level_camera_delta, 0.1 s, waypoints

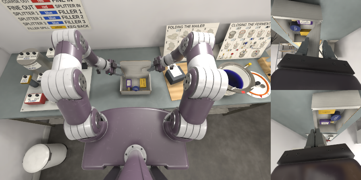R 103 712 483, -65 76 9, 6 17 -98, 7. L -106 715 470, 63 75 18, -6 -19 98, 47. Base. Head 0 66. Camera 870, 0 91 40, 100 0 0

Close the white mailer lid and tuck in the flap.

R499501499500500499493 L513499504500500500499 B501500500 E499500
